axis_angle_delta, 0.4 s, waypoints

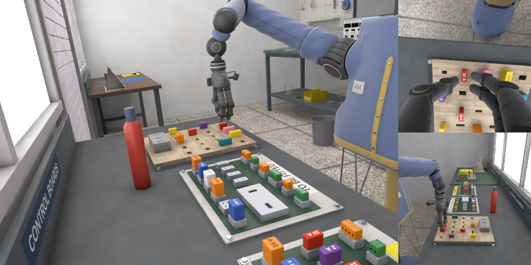R 572 -311 1019, 0 1 -100, -7 100 1, 22, tips 0 -23 177, 15 22 178, -15 22 178. Base. Camera 932 838 1330, -21 -93 -30, -96 25 -11

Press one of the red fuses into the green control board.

position: 0.0 -0.2 -0.4; rotation: -0.91 -0.11 -0.39 0.6; gripper: 2.2; thumb: 0.0 0.0 0.0; index: 0.0 0.0 0.0; middle: 0.0 0.0 0.0
base: 0.0 0.0 0.0
